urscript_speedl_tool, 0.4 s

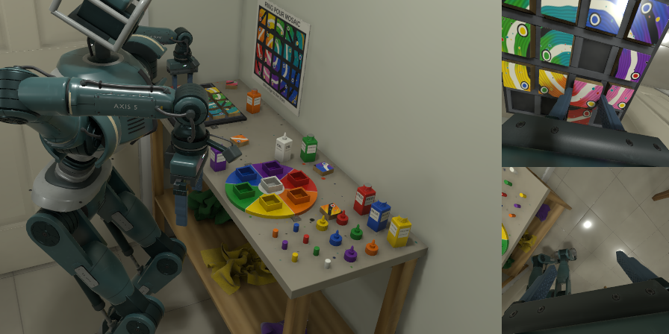R -76 623 856, 0 100 0, -15 0 -99, 110. L -206 873 1937, 0 100 1, -90 0 -44, 47. Base. Camera 923, 4 53 85, 100 -7 0

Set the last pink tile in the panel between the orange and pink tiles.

speedl(in_tool([0.000, 0.000, 0.000, 0.00, 0.00, 0.00]), a=5) # right
rq_move(0) # right
speedl(in_tool([0.000, 0.001, 0.035, 0.00, 0.00, 0.00]), a=5) # left
rq_move(164) # left
set_base([0.000, 0.000, 0.000])
